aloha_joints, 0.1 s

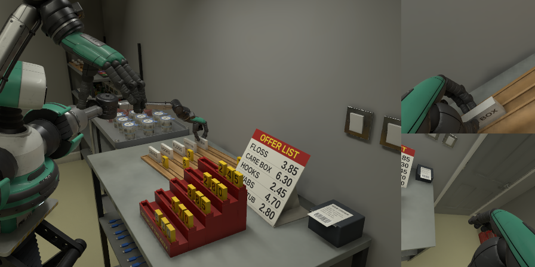R joints 137 44 -66 82 -93 115 -143, 455 -235 499, 0 0 -100, 100 0 0, 96, tips 15 -12 123, 21 106 124, 4 106 125, -13 107 122, -28 104 102. L joints 116 80 -121 53 87 -38 19, 510 758 62, 9 8 -99, -75 -65 -12, 15, tips 15 -31 125, 24 -60 125, 6 -61 125, -10 -41 66, -22 -39 60. Torso joints 216. Base. Camera 698 -833 660, -11 93 -34, 99 11 -1
[2.031, 1.391, -2.110, 0.919, 1.526, -0.672, 0.334, 0.15, 0.015, -0.031, 0.125, 0.024, -0.060, 0.125, 0.006, -0.061, 0.125, -0.010, -0.041, 0.066, -0.022, -0.039, 0.060, 2.396, 0.775, -1.152, 1.430, -1.623, 2.002, -2.498, 1.00, 0.015, -0.012, 0.123, 0.021, 0.106, 0.124, 0.004, 0.106, 0.125, -0.013, 0.107, 0.122, -0.028, 0.104, 0.102, 0.216, 0.000, 0.000, 0.000]

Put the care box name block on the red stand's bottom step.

[2.007, 1.386, -2.112, 0.912, 1.540, -0.650, 0.336, 0.06, 0.015, -0.036, 0.125, 0.024, -0.055, 0.125, 0.006, -0.056, 0.125, -0.010, -0.041, 0.066, -0.022, -0.039, 0.060, 2.396, 0.775, -1.153, 1.430, -1.623, 2.002, -2.499, 1.00, 0.015, -0.012, 0.123, 0.021, 0.106, 0.124, 0.004, 0.106, 0.125, -0.013, 0.107, 0.122, -0.028, 0.104, 0.102, 0.216, 0.000, 0.000, 0.000]
